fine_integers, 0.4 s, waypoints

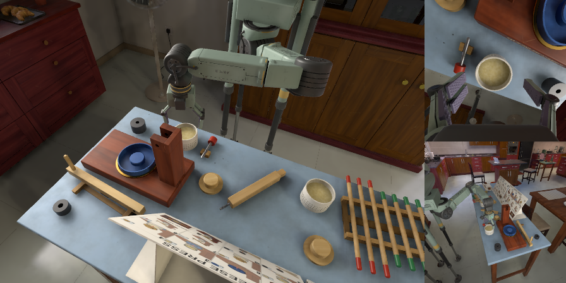R 592 -135 901, 1 0 -100, 39 -92 0, 107. Base. Camera 1139 200 1518, -62 -25 -75, -41 91 3
59218,-13454,90064,-30782,-6207,-88,10748,0,0,0

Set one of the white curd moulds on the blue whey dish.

58972,-13245,84487,-30784,-6209,23,10748,-2,-2,0
